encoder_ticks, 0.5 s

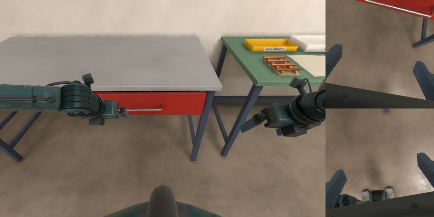R joints 102 80 -107 126 78 -65 50, 415 -305 266, 35 13 -93, 0 -99 -13, 110. L joints 100 49 -115 120 50 -63 85, 500 189 244, 58 -1 -82, -1 -100 1, 110. Torso joints 330. Base. Head 0 43. Camera 112 0 638, 73 0 -68, 0 -100 0
3206,2962,831,3487,2939,1305,2615,110,3185,2610,743,3417,2616,1330,3010,110,330,0,0,2048,2047,2537

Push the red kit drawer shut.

done
